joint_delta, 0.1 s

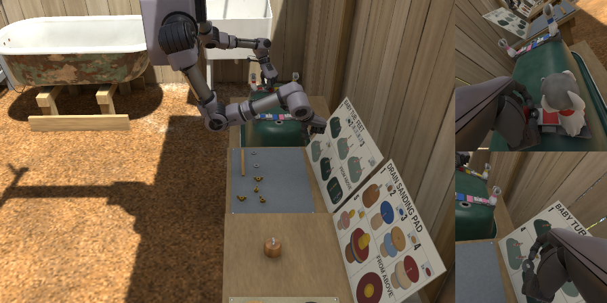R joints 14 -5 101 18 -86 -37, 525 -175 168, 0 0 -100, 76 65 0, 9, tips 16 29 108, 22 61 110, 5 45 65, -12 42 58, -28 40 52. L joints 7 40 66 76 -72 -85, 396 502 26, -2 5 -100, -50 87 5, 9, tips 16 -28 108, 22 -60 110, 5 -45 64, -12 -42 57, -28 -39 52. Torso joints 589. Base. Camera 243 -1510 1111, -3 80 -60, 100 2 -3

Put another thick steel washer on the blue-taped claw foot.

R500500500500500500491t500504498i500496498m500500500r500500500l500500500 L500499499499500500499t500501500i500501500m500500499r500500500l500501501 B500500500
